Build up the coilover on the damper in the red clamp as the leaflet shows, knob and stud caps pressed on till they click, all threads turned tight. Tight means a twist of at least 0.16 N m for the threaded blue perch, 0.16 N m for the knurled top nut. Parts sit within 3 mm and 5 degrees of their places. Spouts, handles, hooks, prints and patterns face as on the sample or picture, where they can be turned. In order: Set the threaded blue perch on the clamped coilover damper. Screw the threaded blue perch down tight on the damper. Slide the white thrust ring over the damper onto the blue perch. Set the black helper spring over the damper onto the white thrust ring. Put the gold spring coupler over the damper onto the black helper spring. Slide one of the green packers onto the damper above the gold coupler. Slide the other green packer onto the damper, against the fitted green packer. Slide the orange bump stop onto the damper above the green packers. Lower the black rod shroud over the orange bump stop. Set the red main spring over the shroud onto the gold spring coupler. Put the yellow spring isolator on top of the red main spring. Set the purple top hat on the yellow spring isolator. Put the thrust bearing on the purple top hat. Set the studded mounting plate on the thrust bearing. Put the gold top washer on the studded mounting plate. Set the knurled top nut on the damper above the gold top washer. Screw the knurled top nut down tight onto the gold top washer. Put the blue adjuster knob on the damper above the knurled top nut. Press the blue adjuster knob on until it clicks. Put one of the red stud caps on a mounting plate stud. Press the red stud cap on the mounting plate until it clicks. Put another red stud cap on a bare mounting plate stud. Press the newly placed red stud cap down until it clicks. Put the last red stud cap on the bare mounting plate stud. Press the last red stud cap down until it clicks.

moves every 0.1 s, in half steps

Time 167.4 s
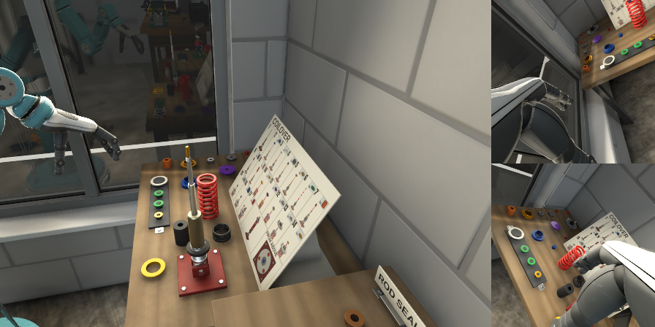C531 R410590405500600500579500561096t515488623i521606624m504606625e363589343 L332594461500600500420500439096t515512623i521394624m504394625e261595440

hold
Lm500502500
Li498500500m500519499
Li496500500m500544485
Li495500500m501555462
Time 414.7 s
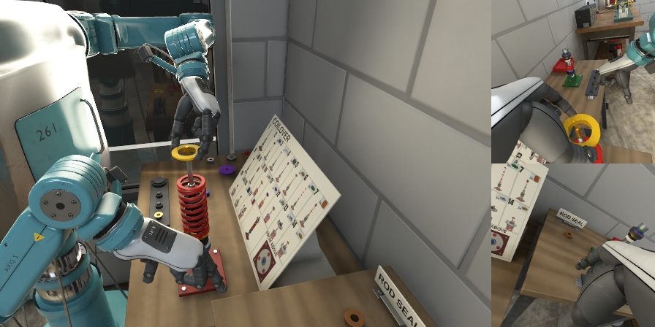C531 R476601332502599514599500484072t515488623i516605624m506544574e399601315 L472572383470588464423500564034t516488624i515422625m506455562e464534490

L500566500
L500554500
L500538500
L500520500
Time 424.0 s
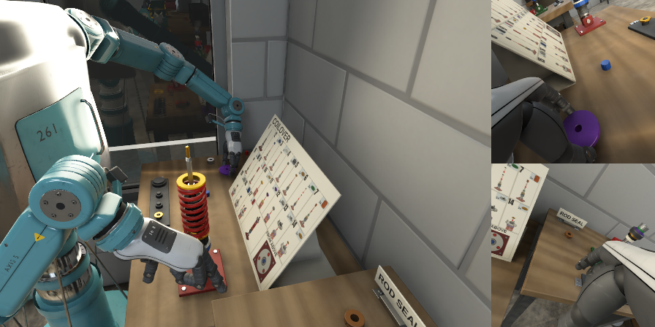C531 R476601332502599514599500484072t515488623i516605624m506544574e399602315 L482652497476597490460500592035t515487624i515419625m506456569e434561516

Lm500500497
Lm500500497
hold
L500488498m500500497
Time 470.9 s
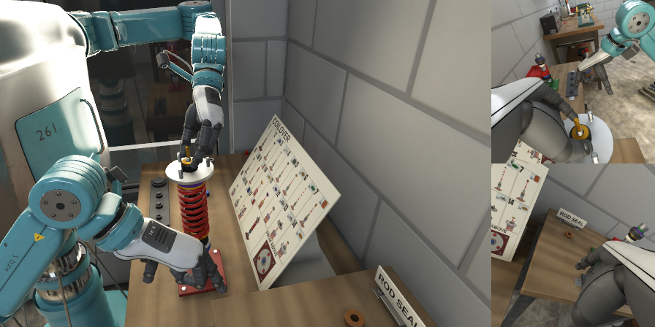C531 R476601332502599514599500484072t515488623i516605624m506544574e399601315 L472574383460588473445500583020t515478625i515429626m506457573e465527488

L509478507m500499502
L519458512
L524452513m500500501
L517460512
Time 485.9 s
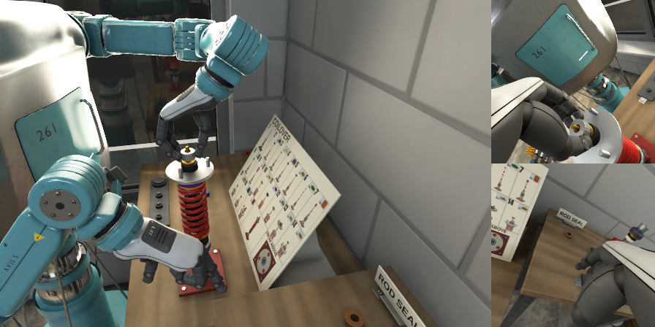C531 R476601332502599514599500484072t515488623i516605624m506544574e399602315 L471572383500600500600500496023t517473624i524435625m506436625e470532443

L500500502500490500500t499501500i500498500m500498500
L500500500500460500500t500502500i500496500m500497500
L502500502500432500500t499504500i500495500m500495500e507504566
L502498502500408500500
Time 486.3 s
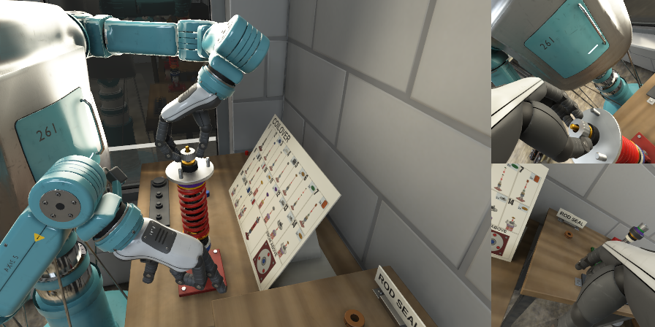C531 R476601332502599514599500484072t515488623i516605624m506544574e399601315 L472572383500600500598500521029t516476624i524431625m506433625e471533449

L500498500500394500500t499502500m500497501
L500500500500388500500i499499500e496494605
L500498500498388500500
L500498500498392500500
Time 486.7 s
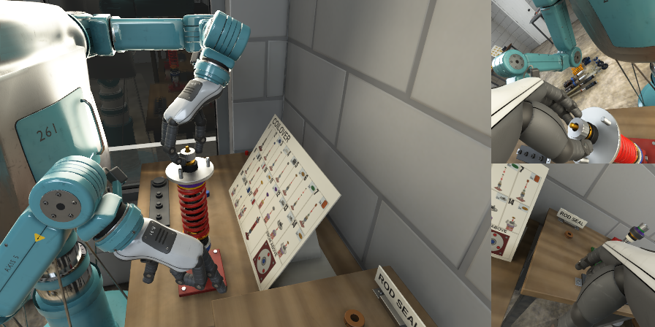C531 R476601332502599514599500485072t515488623i516605624m506544574e399602315 L472572384501600501554499584034t515478624i524429625m506430626e471532470

L498498500498398500500e483460566
L498498500498404500500
L500498500498410500500
L500500498498412502500e492448505
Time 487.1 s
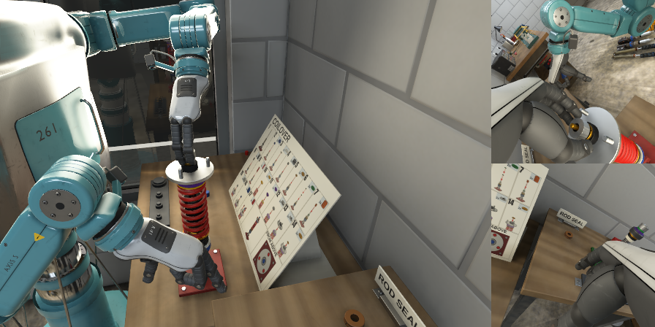C531 R476601332502599514599500484072t515488623i516605624m506544574e399602315 L472572384501600501487499599034t515478624i524429625m506430626e468523479

L500500498498414502500
L500498498500410500500
L500500500500398500500
L502500500498390500500e509472417
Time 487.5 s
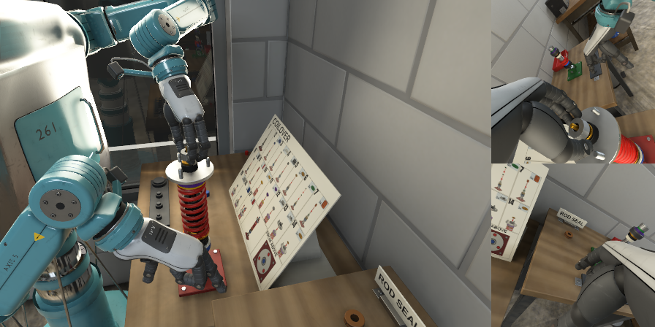C531 R476601333502599514599500484072t515488623i516605624m506544574e398601315 L471572384500600501428499570034t515478624i524429625m506430626e469515472

L502500498498388498500
L500498498500396498500
L500498500502416500500
L500500500502442500500t500495500i500505500m500506500
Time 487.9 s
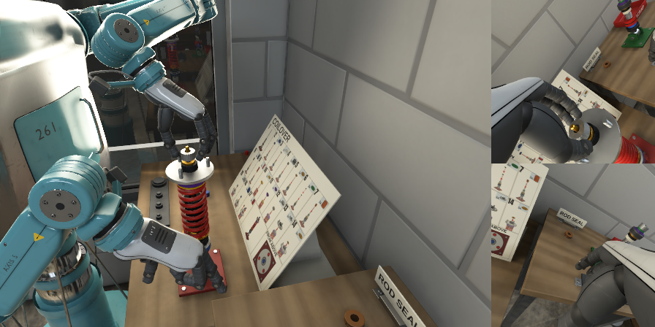C531 R476601332502599514599500484072t515488623i516605624m506544574e398601315 L472572383500600500400500505034t515478624i524429625m506430626e469512454

L498502500500472500500
Lt500495500i500505500m500506500
L500500502t500496500i500505500m500506500
Lt500501500i500505500m500501499
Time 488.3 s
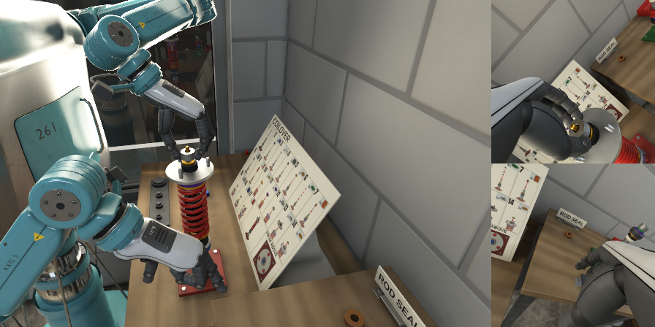C531 R476601332502599514599500484072t515488623i516605624m506544574e398601315 L472572383500600500400500492023t516473625i524435626m506436626e469513450

L500500500t500496499i500501499m500502498
Lt501487496i499504498m500506497
Lt501482495i499506498m500508497
L500500500500512500500i499507498e499492510
L500500500500534500500m500508497
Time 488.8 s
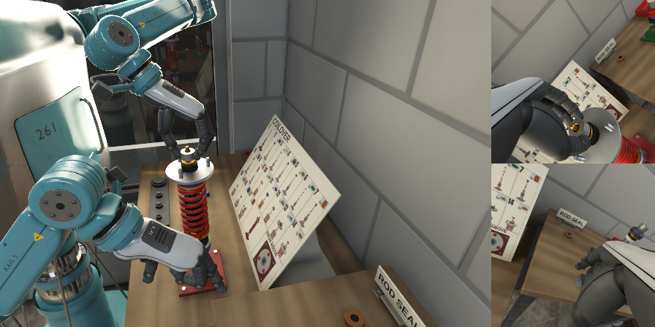C531 R476601332502599514599500484072t515488623i516605624m506544574e398601315 L471572383500600500400500496020t516471624i524436625m506437625e469512451

L502500500500562502500i499508498
L502500500500588502500t501484495
L500500500500604500500t501482495m500509497e495514597
L500500500500610500500t501481494i499508498
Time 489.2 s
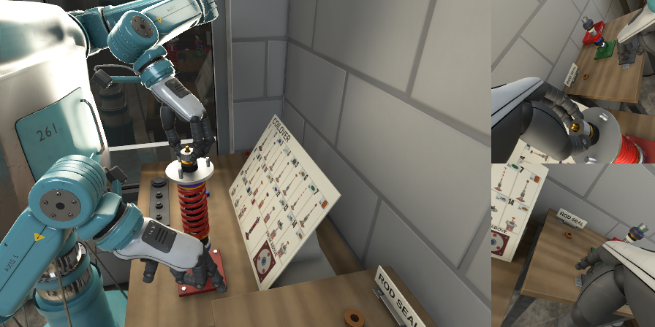C531 R476601333502599514599500484072t515488623i516605624m506544574e398601315 L472572384500600501414499551020t516471624i524436625m506437625e469514467

L498500500500606500500t501479493i498510497m499510496
L500500500498598500500t500478493e488510558
L500500500498590500500t500479493
L500500500500586500500
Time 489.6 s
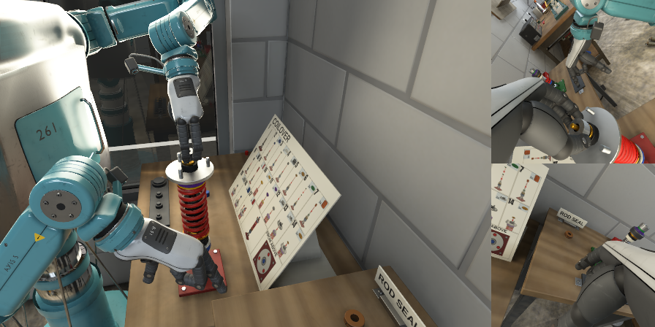C531 R476601332502599514599500484072t515488623i516605624m506544574e398601315 L472572384500600500462500593019t517470624i524436625m505437625e467517479

L500500500500586500500e507532493
L500500500500588500500
L500500500500596500500
L500500500500604500500e517542440
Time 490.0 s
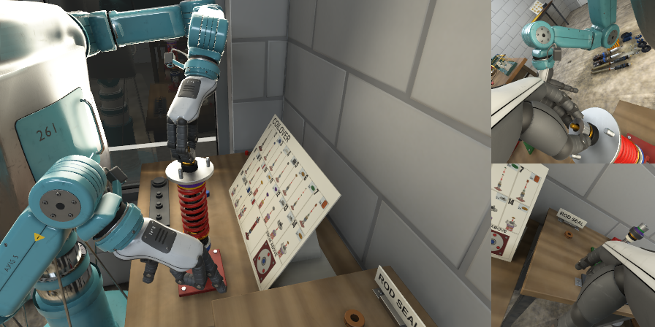C531 R476601332502599514599500484072t515488623i516605624m506544574e399601315 L472572384500600501533500595019t517470624i523436625m505437625e470525475

L500500500500610500500
L500500500500612500500
L498500500500612500500e504506395
L498500500500608498500
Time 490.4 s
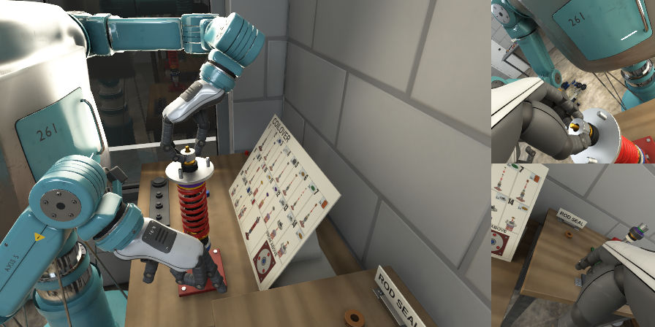C531 R476601332502599514599500484072t515488623i516605624m506544574e399601315 L472572383499600500591501542019t517470624i523436625m505437625e472530456

L498500500500590498500
L498500500500566498500
L500500502502536498500
hold
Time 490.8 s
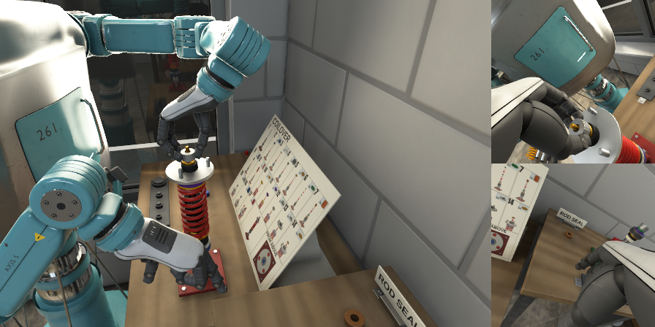C531 R476601332502599514599500484072t515488623i516605624m506544574e399601315 L472572383499600499600501494019t517471624i523436625m505437625e470530442

Lt499479492
hold
hold
hold
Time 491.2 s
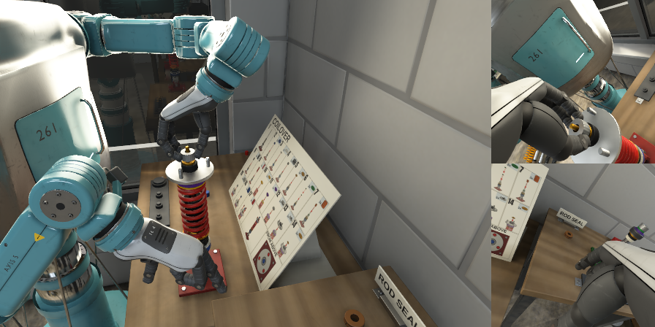C531 R476601332502599514599500484072t515488623i516605624m506544574e399601315 L472572383500600500600500494019t516471624i523436625m505437625e470530442

Le500518498
Le500534496
Le497540492
Le497532492
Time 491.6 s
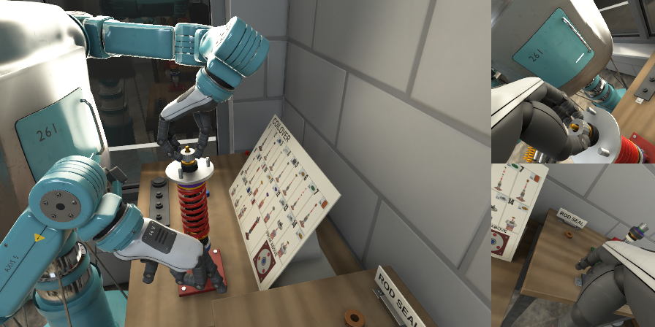C531 R476601332502599514599500484072t515488623i516605624m506544574e399602315 L472572383500600500600500494019t515471624i523436625m505437625e470536441

hold
hold
hold
Lt500487497i499507498m501506498
Lt500498500i500501500m500501500
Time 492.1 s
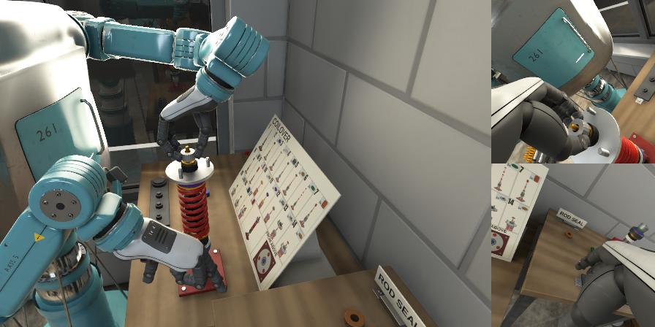C531 R476601332502599514599500484072t515488623i516605624m506544574e399602315 L472572383500600500600500494020t515471624i523436625m505437625e470538441

Lt500501500i500499500m500499500
L500500500t500501500i500498500m499499500
Lt500501500i500498500m500498500
Lt500502500i500497500m500498500
Lt500504500i500496500m500494500
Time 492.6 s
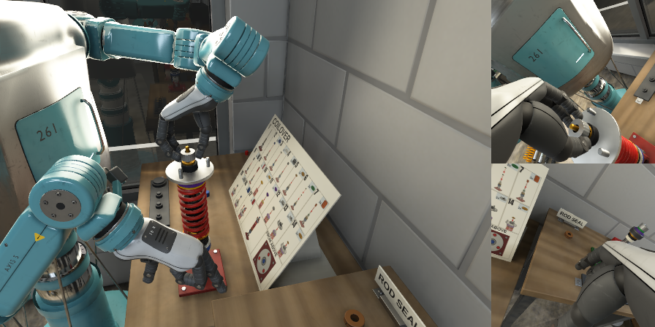C531 R476601332502599514599500484072t515488623i516605624m506544574e399602315 L472572383500600500600500494025t515474624i524433625m505434626e470538441

Lm501495500
hold
Li500499500
L500500500500492500500
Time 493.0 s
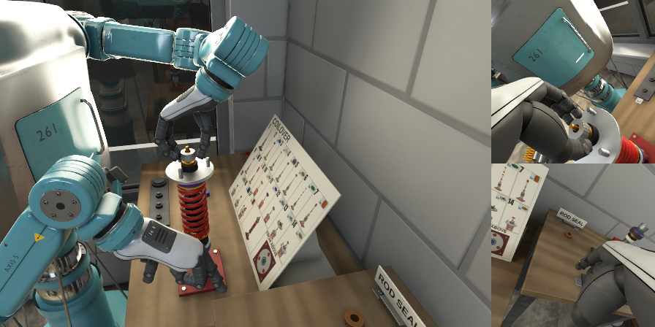C531 R476601332502599514599500484072t515488623i516605624m506544574e399602315 L472572383500600500600500494033t515477624i524430625m506429626e470538441

L500500500500470500500e506484536
L500498500500444500500e511474561
L502498502500418500500
L500500502498402500500
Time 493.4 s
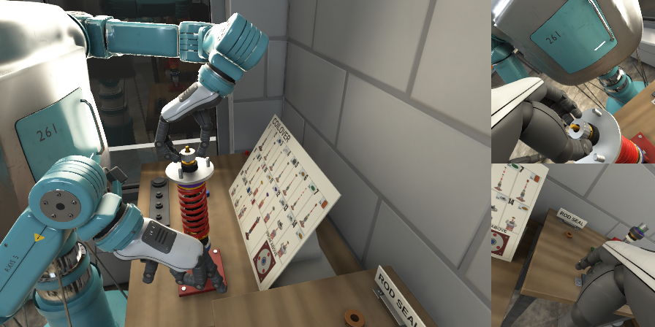C531 R476601332502599514599500484072t515488623i516605624m506544574e399602315 L472572383501600501595499531033t515477624i524430625m506429626e472535451

L500500500498394500500
L500500500498394500500
L500500500498394502500
L500500500498396502500e486476574
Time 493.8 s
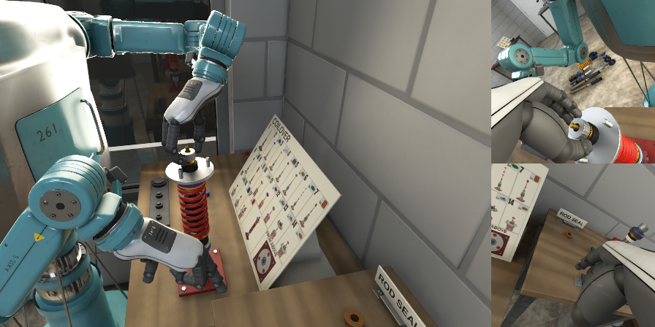C531 R476601332502599514599500485072t515488623i516605624m506544574e399602315 L472572383501600501547499588033t515477624i524429625m506429626e471536471

L498498500498398500500
L498498500498402500500
L498500500498406500500e494456517
L500500500498408502500
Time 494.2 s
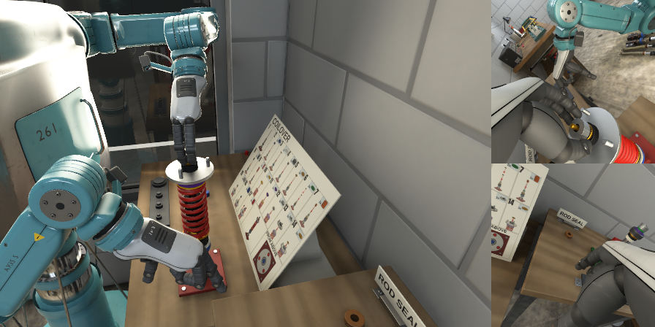C531 R476601332502599514599500484072t515488623i516605624m506544574e399602315 L472572384501600501478500598033t515477624i524429625m506429626e469528479

L500500498498402502500
L500500498500396500500
L502498498500394500500
L502498498500394500500e512482408
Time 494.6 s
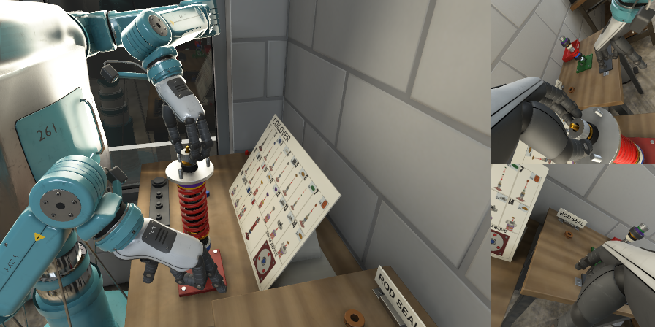C531 R476601332502599514599500484072t515488623i516605624m506544574e399601315 L471572384499600500419499558033t515477624i524429625m506429626e471523469

L502498500500408498500
L500500500500428498500t500499500i500502500m500502500
L500500500500458500500t500495500i500505500m500506500
hold
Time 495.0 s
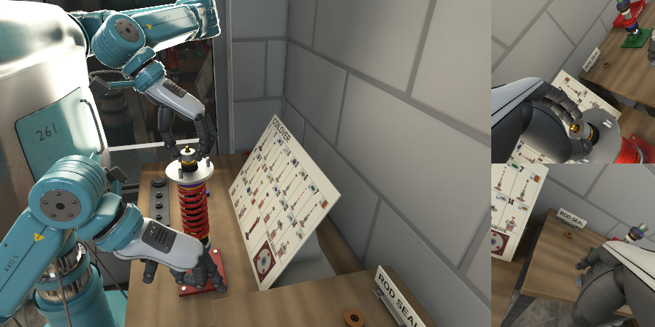C531 R476601332502599514599500484072t515488623i516605624m506544574e399602315 L472572383500600499400500510030t515476624i524431625m506431626e471522455

L500500500502496500500t500496500i500505500m500506500
Lt500501500i500505500m500506500
Li500505500m500506500
Lt500494499i500503499m500503498
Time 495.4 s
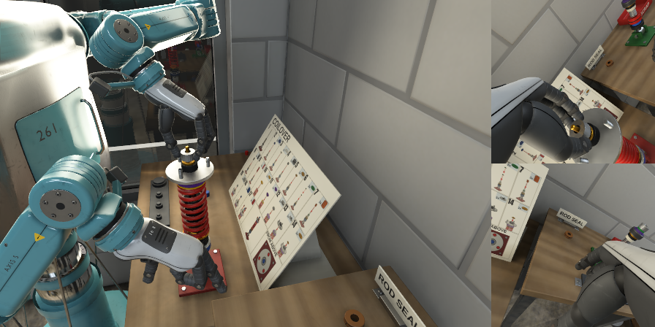C531 R476601332502599514599500484072t515488623i516605624m506544574e399602315 L472572383501600500400501508023t515475624i524437626m506437626e471521454

Lt501483496i499505498m500506497
L498502500500502502500t502475493i498509497m500509495
L500500500500520500500t502477492i498510496m500510495e500496522
L500500500500544500500t502477492i498512496m499512495
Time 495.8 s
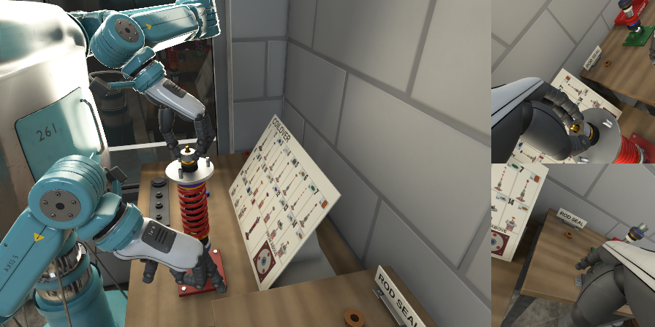C531 R476601332502599514599500484072t515488623i516605624m506544574e399602315 L472572383500600500401500514020t515471624i523437625m506437625e471521456

L500500500500570500500
L500500500500592502500e494514587
L500500500500602502500
L500500500498606500500e485514580
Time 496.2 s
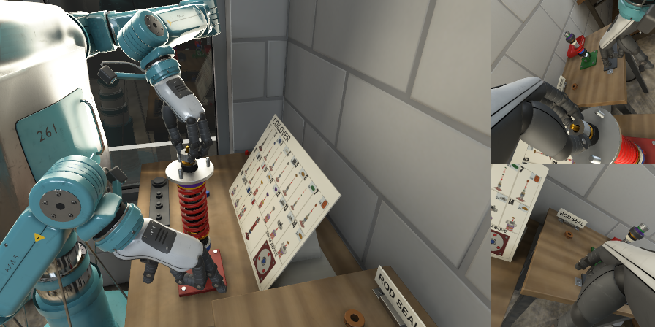C531 R476601333502599514599500485072t515488623i516605624m506544574e399602315 L472572383500600501427499568019t516471624i523437625m505438625e470523472

L500500500498602500500
L500500500498596500500e491506531
L500500500500592500500
L500500500500592500500
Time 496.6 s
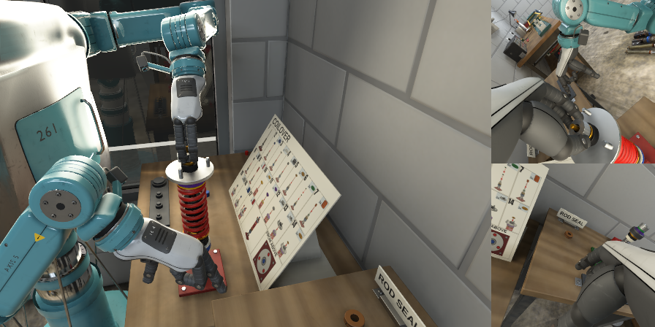C531 R476601332502599514599500484072t515488623i516605624m506544574e399602315 L472572383500600500480500598019t516471624i523437625m505438625e468526479

L500500500500594500500
L500502500500600500500
L500502500500606498500
L500500500500608498500
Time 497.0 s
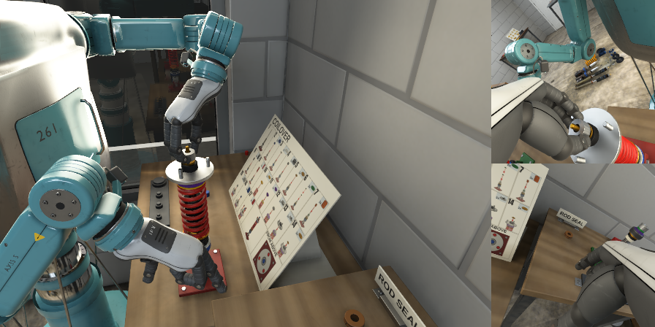C531 R476601332502599514599500484072t515488623i516605624m506544574e399602315 L472572383500600500556500583019t516471624i524437625m505438625e471533469

L500500500500606500500e508496407
L500502500500606500500
L500500500500600498500t500485496i499508498m500508497e497484402
L500500500500584498500t500497499i500502499m500502499e493480420
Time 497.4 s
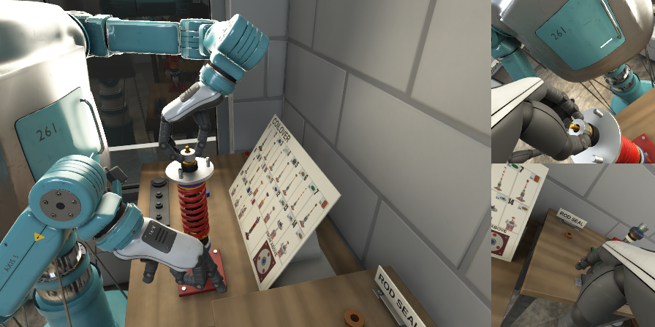C531 R476601332502599513599500484072t515488623i516605624m506544574e399601315 L472572383499600500598501521019t516471624i524437625m505438625e472533450

L500500500500560498500t500501500i500499500m500499500e492472447
L500500502502530498500t500501500i500499500m500498500
L500500502502502500500t499501500i500498500m500498500
L502502502500474500500t499502500i500497500m500497500
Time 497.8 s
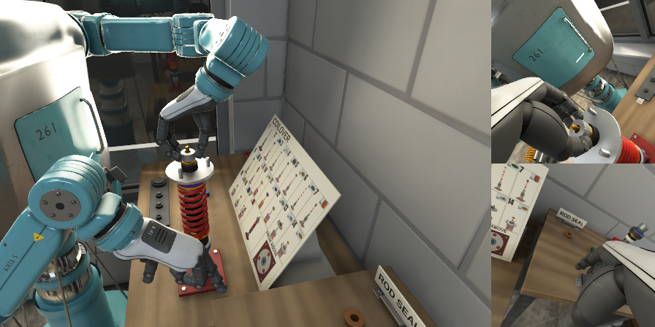C531 R476601332502599514599500484072t515488623i516605624m506544574e398601315 L471572383500600500600500495024t516474624i524435625m505435625e470529443

L502502500500446500500t499505500i500495500m500493500e508500551
L500500500500420498500m501494500
L500500500500402500500t499502500
L500498502498394500500i500499500m501499500
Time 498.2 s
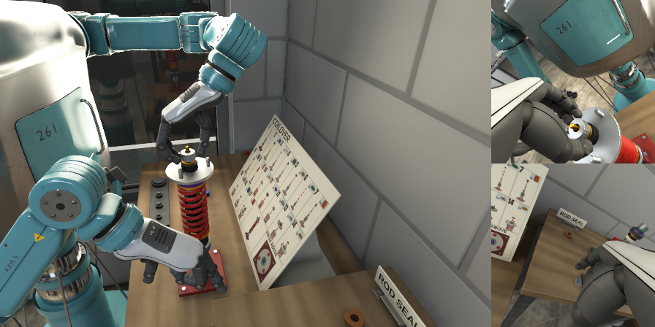C531 R476601332502599514599500484072t515488623i516605624m506544574e399602315 L472572383501600501589499546034t515478624i524430625m506429625e472530457

L500498502498394500500
L500498500500394500500
L500500498498396500500
L500500500498404500500e482448554
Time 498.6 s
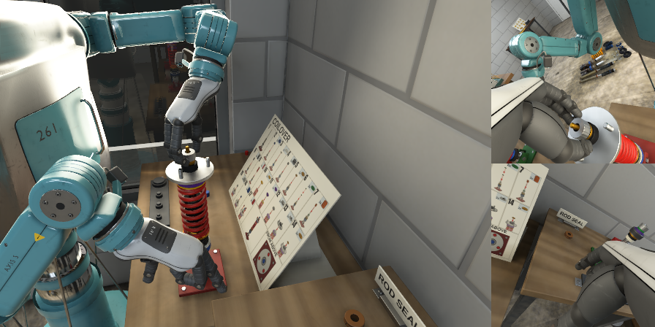C531 R476601332502599514599500485072t515488623i516605624m506544574e399602315 L472572383501600501531499595033t515478624i524430625m506429625e470526475

L498498500498412502500
L498498500498416502500
L498500500498416500500e496480498
L500500500500412500500
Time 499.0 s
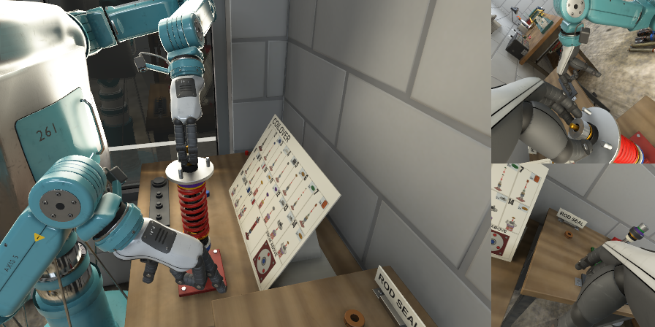C531 R476601332502599514599500484072t515488623i516605624m506544574e399601315 L471572384500600501470499595033t515478624i524430625m506429625e467516479

L502500498500406500500
L502500498498400500500
L502498498498396500500
L502498498500400500500e508482409
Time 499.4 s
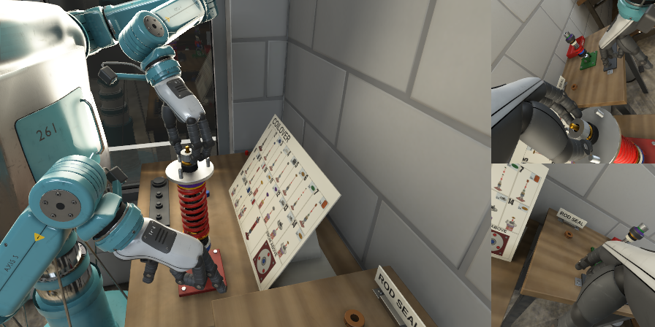C531 R476601332502599514599500484072t515488623i516605624m506544574e399601315 L472572384500600500421500561033t515478624i524430625m506429625e469513468

L500500498500414500500
L500500500500436500500t500497500i500503500m500504500
L500500502500466500500t500495500i500505500m500505500
L500500500502488500500t500495500i500505500m500505500
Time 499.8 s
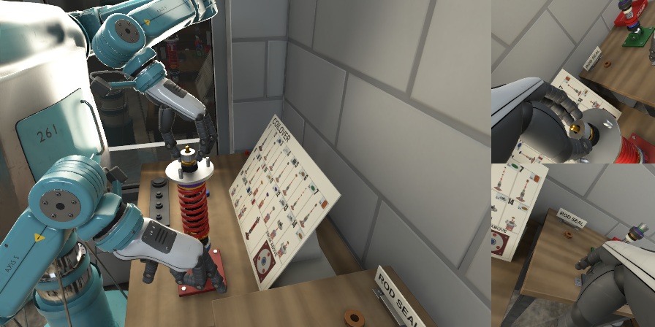C531 R476601332502599514599500484072t515488623i516605624m506544574e399602315 L472572383500600499400500509028t515475624i524432625m506432626e469512455

Lt500496500i500505500m500506500
L500500500t500501500i500505500m500505500
Li500505500m500503500
Lt500494499i499502499m500503499
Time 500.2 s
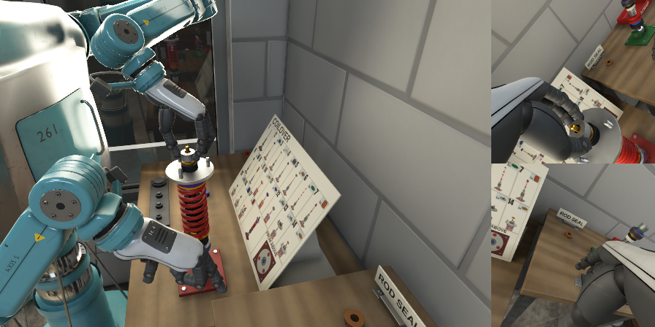C531 R476601332502599514599500484072t515488623i516605624m506544574e399602315 L472572383500600500400500508023t515475624i524437626m506436626e469512454

Lt501484496i499505498m500506497
Lt502476492i498509496m499510495
Lt501483495i499508497m499507496
L500500500500506500500
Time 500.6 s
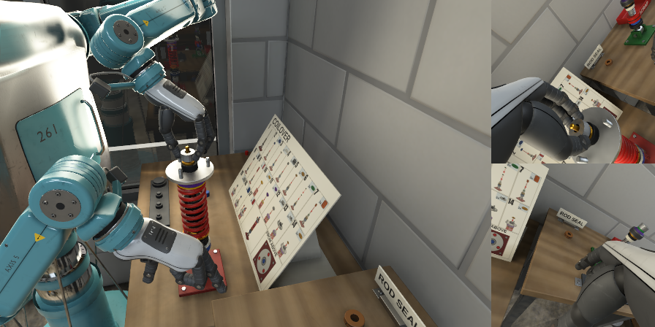C531 R476601332502599514599500484072t515488623i516605624m506544574e399602315 L472572383500600500400500509020t515471624i524437625m506437625e469512454

L500500500500526500500t501485496i499508498m500507497e499494528
L500500500500550500500
L500500500500578500500
L500500500500596500500
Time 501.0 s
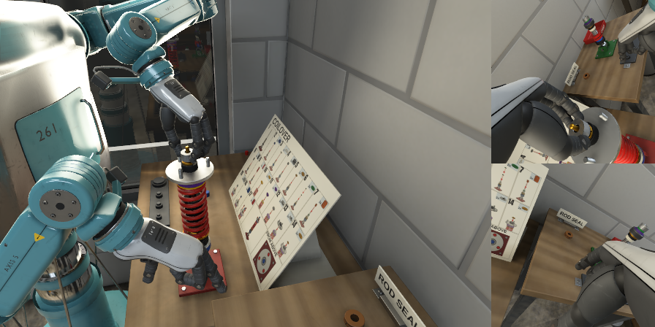C531 R476601332502599514599500485072t515488623i516605624m506544574e399602315 L472572383500600501413500550020t515472624i524437625m506437625e469512464

L500500500498604500500e490520588
L500500500500604500500t501482495i498509497m500508497
L500500500500598500500t501480494i498510497m500509497e489506547
L500500500498590500500t501478493i498512496m500511496
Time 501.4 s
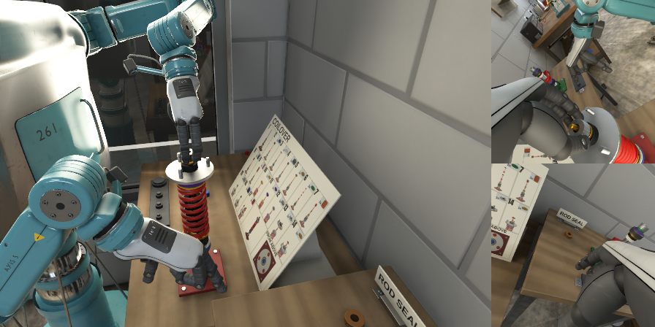C531 R476601332502599514599500484072t515488623i516605624m506544574e399601315 L472572383500600501468499595020t515471624i524437625m506437625e467516478

L500500500498586500500
L500500500500584500500e509534491
L500500500502586500500
L500500500500596500500
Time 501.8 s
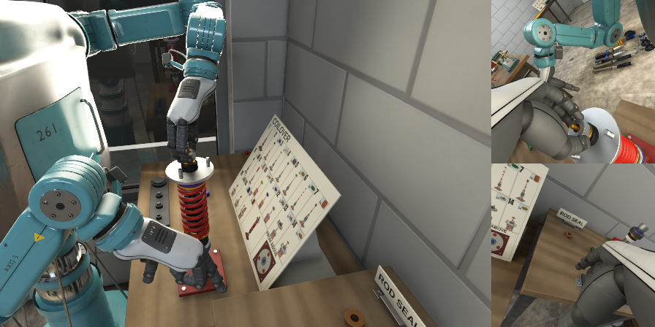C531 R476601332502599514599500484072t515488623i516605624m506544574e399602315 L472572383500600501529499596020t515471624i524437625m506437625e469522477

L500500500500604500500e517542436
L500502500500606498500
L500500500500606498500
L500500500500606500500e505506397
